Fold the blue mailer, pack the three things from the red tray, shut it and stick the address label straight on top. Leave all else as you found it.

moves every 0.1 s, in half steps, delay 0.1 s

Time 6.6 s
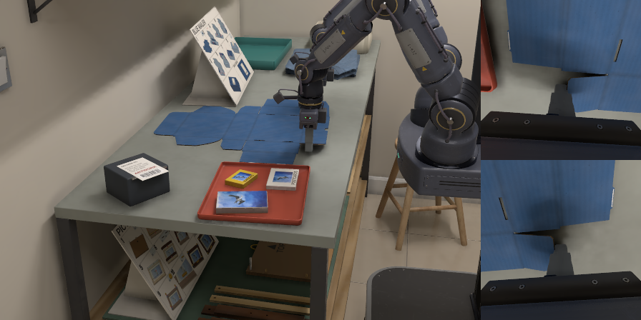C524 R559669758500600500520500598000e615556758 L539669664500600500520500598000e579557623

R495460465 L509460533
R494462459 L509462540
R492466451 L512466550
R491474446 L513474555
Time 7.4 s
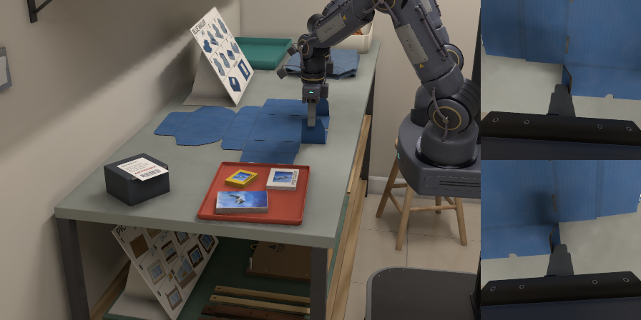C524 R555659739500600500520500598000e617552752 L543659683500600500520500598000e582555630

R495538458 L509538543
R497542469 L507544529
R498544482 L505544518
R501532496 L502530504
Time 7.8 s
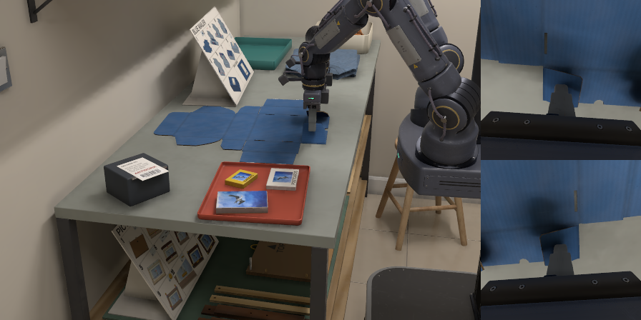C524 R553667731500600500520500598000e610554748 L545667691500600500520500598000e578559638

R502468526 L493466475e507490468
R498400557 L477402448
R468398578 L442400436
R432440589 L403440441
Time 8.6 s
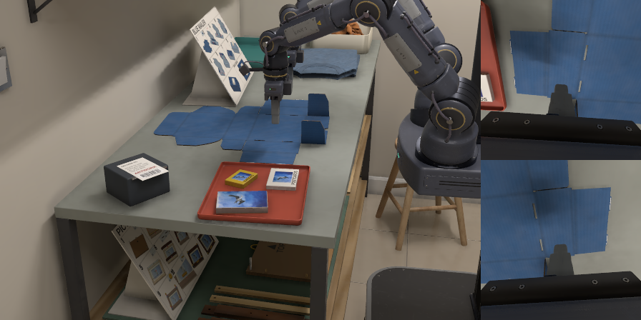C524 R530654759500600499520501598000e604560755 L512654674500600501520499598000e572562629

R387556566 L370556481
R391570549 L381570493
R426556527 L422556500
R470524508 L470524501
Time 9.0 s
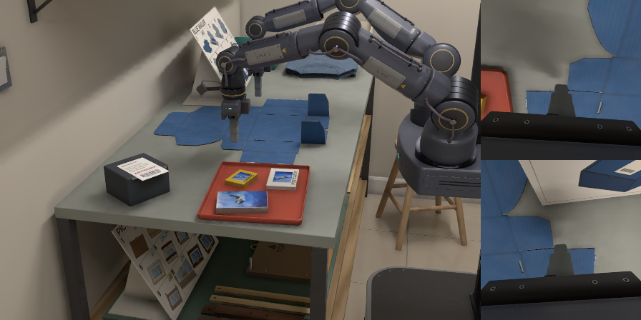C524 R506667773501600499520501598000e582583758 L485667670501600500520499598000e554583636

hold
hold
hold
hold
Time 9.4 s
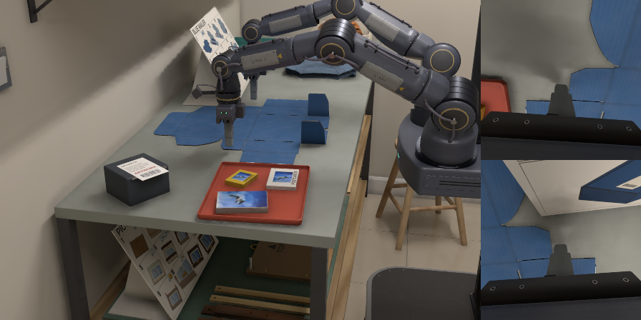C524 R505668773500600500520500598000e579588758 L484668671500600500520500598000e552588637

hold
R501498498
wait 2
R499518497 L503518502
R499536497501498498500 L505534506498498499500
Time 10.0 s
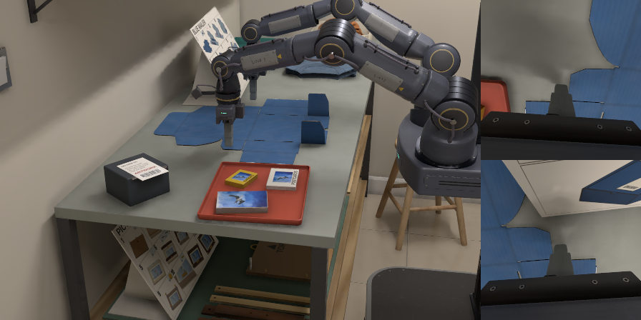C524 R504668773500600500520500598000e579588758 L483668671500600501520500598000e552588637

R499532497 L504530508
R499514494 L504514508
R500504490 L504504508
R500504486 L507504512
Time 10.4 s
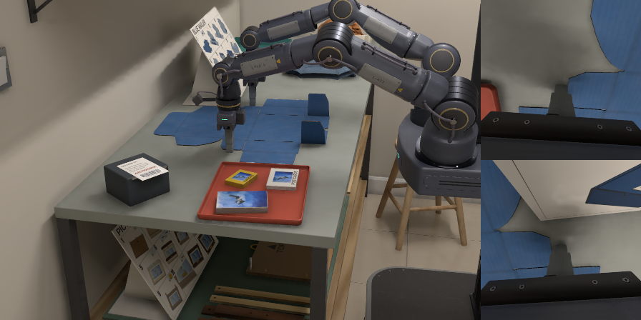C524 R504673773500600500519499598000e577591758 L484673672500600500519501598000e551590639

R499500484 L505500513
R499494484 L507492512
R499482487 L505482511
R501470484 L505470513
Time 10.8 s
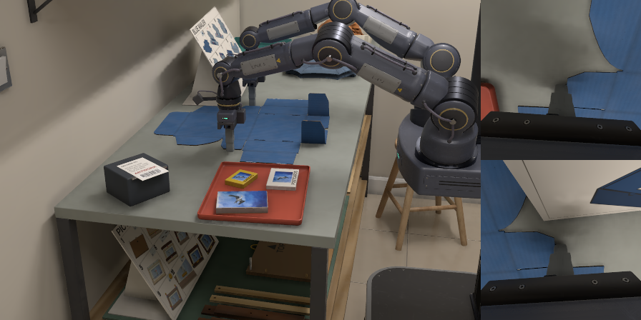C524 R503673772501600501519499598000e577591757 L484673673500600499519501598000e551590640

R500462478 L508462517
R498462474 L507460522
R497462469 L507462529
R497468469 L507468529
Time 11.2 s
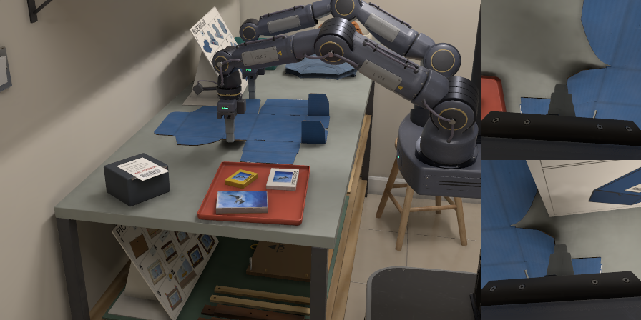C524 R503665770501600502519498598000e578588755 L485665675500600498519502598000e552588641

R500488490 L504488508
R506516516 L501514481
R506546526 L498544472
R507560522 L497558476
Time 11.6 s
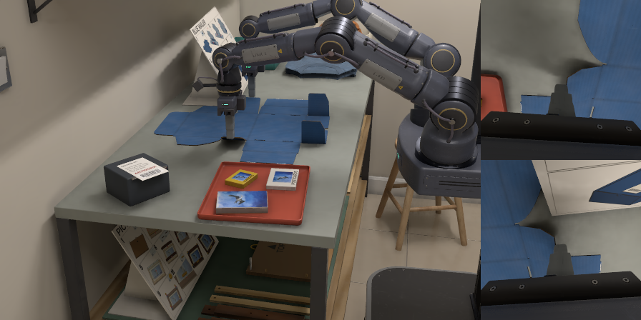C524 R503665771501600501519499598000e578588755 L484665674500600499519501598000e553587641

R503546502 L502550494
R500520486 L505522511
R500490483 L506490516
R500470483 L506468516
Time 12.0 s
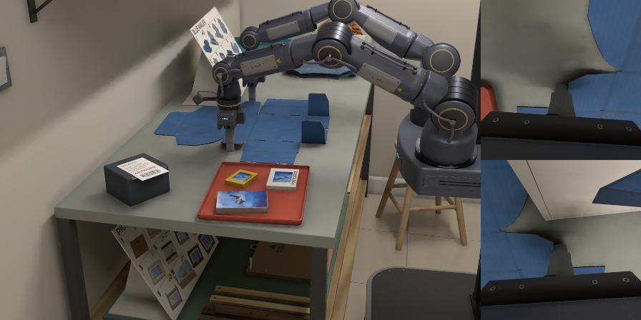C524 R504673771501600500519499598000e577591757 L484673674500600499519501598000e551590640

R497458476 L507458522
R496456471 L508456527
R495458465 L509460533
R495462458 L511462541
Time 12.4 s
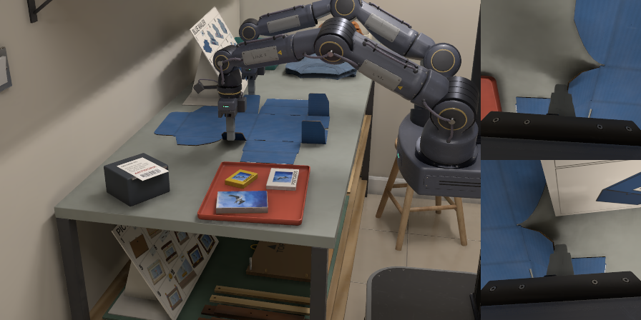C524 R503665767501600500519499598000e578588755 L485665678500600499519501598000e552588642

R493466449 L512466550
R492474444 L512474554
R490482440 L514484558
R491494438 L515494559
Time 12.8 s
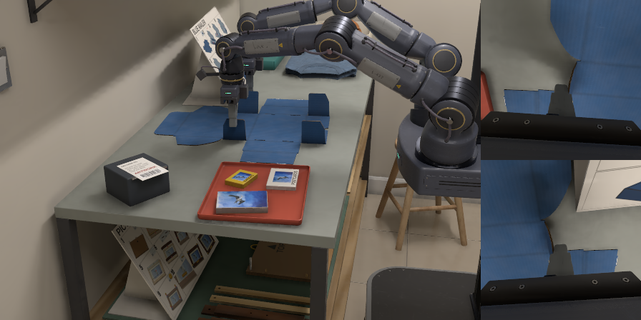C524 R501659757500600500519500598000e578585750 L487659688500600500519500598000e554588648

R492510441 L514510558
R492526448 L512524550
R494536459 L510536538
R497544466 L508544530
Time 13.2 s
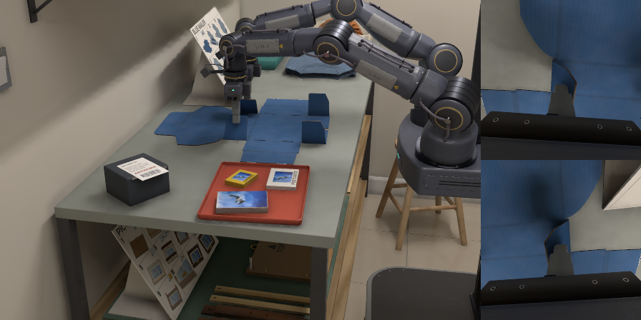C524 R498663745501600500519500598000e576586744 L489662700500600500519500598000e554592656

R498544482 L505544518
R502534494 L504534505
R509480518 L502482479
R517424538 L502424455e504458462
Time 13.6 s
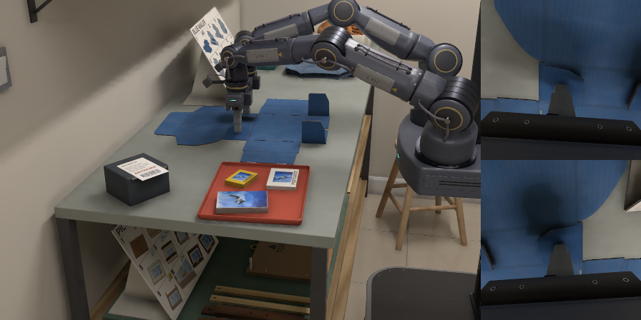C524 R498670742501600500519500598000e573589742 L490670703501600499519500598000e553597659

R529402554 L507402437
R540416562 L515416425
R557458573 L528458413
R573502577 L539502401
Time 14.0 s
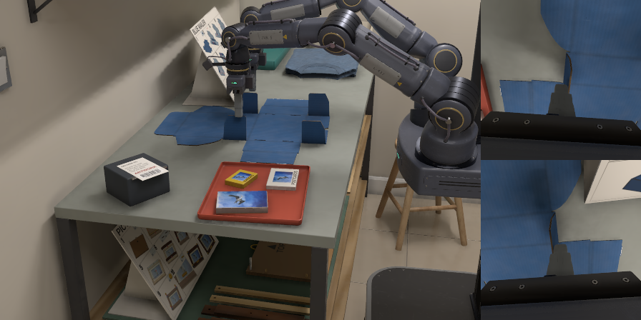C524 R505652754500600500519500598000e580580748 L492652689500600500519500598000e556584648

R582528583 L545526392
R578532580 L545534395
R576538584 L542540393
R574544582 L538544395
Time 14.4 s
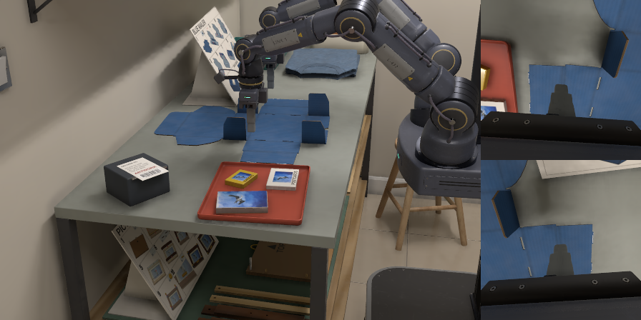C524 R521658772500600500519500598000e592571758 L501658667500600500519500598000e563571631

R572548583 L535546396
R565544578 L532544403
R540526547 L519526440
L509508477
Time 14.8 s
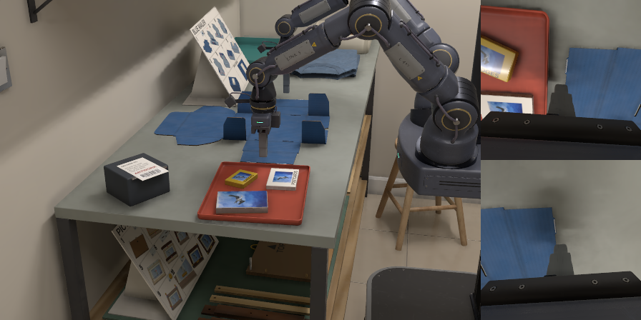C524 R535668789500600500519500598000e599570766 L507668645500600500519500598000e567567618

R500498500
hold
hold
hold
R503496499
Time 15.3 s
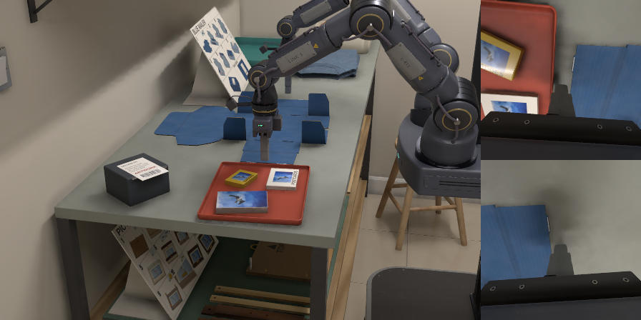C524 R536668789500600500519500598000e600570767 L508668645500600500519500598000e568567617

hold
L503498499
hold
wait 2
R502518497 L502518504
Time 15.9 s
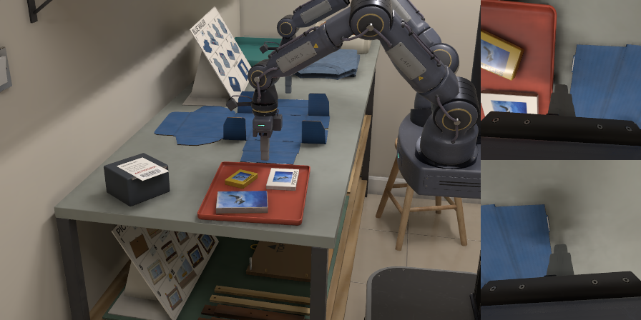C524 R536668790500600500519500598000e600570767 L508668645500600500519500598000e568567617

R502534494 L503534507502500501500
R502530494 L503530507
R501514491 L504514505
R502504489 L506506509
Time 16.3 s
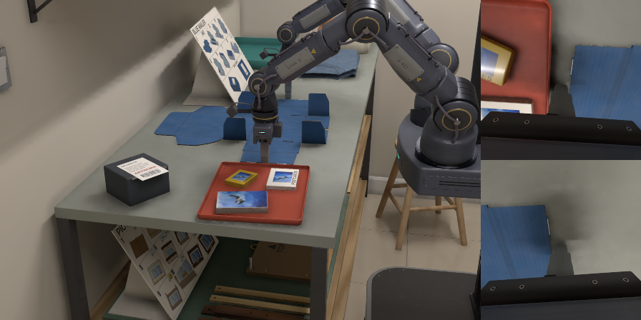C524 R536673789500600500519500598000e598572768 L508673646500600500519500598000e566569618

R500504486499500502500 L507502512
R500500486 L505498513
R499492484 L503492509
R499480487 L503480507
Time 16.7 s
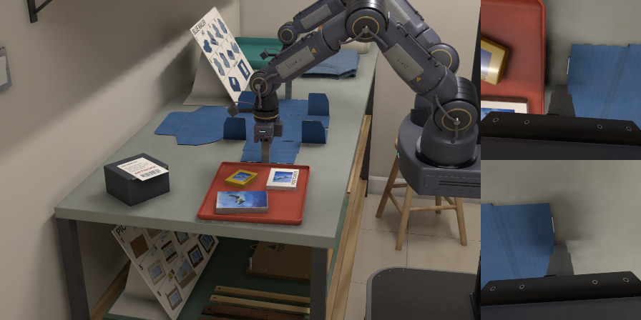C524 R536673787500600500519500598000e599571767 L508673648500600500519500598000e566569619

R499468487 L503466509
R498460482 L506460516
R497458476 L506458523
R495460468 L508460530
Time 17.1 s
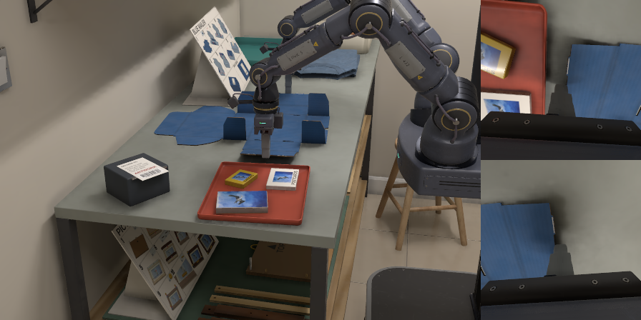C524 R535667786500600501520499598000e600569766 L509667648500600499519501598000e568567619

R495466468 L507464529
R500490493 L504488505
R506520523 L497520476
R507548532 L495550465
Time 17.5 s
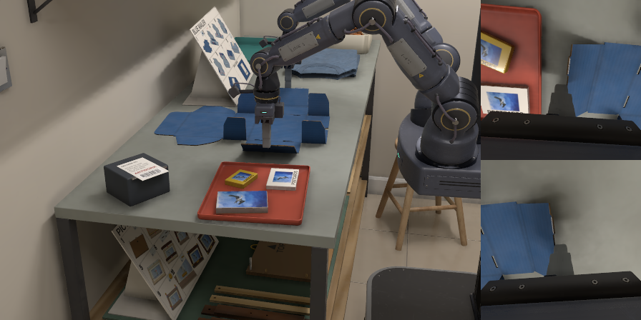C524 R535663784500600501519499598000e602566764 L509662650500600500519501598000e570565619

R504562522 L495562475
R503546502 L501546496
R502520487 L505520513
R500490483 L506490516
